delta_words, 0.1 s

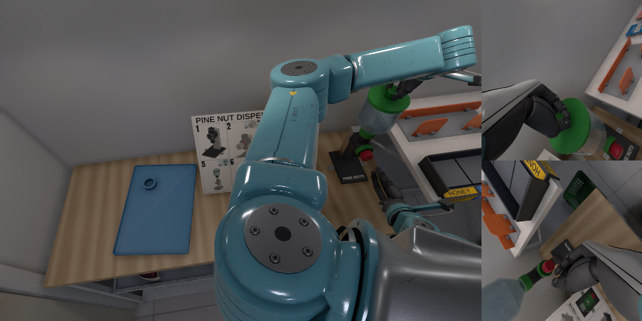R 380 645 372, -17 -8 98, 29 95 13, 5, tips 15 37 125, 21 57 126, 4 56 125. L 393 471 512, -1 100 4, -19 4 -98, 6, tips 13 -35 123, 21 -45 120, 2 -66 125. Base. Camera 836, -2 84 55, 100 3 0

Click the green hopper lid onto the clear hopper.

R right 1 down 1 away 1 tipaway 0 close 1t500500500i500500500m500501500 L right 1 down 5 away 4 tipaway 0 open 2t500501500i500499500m500499500 B500500500
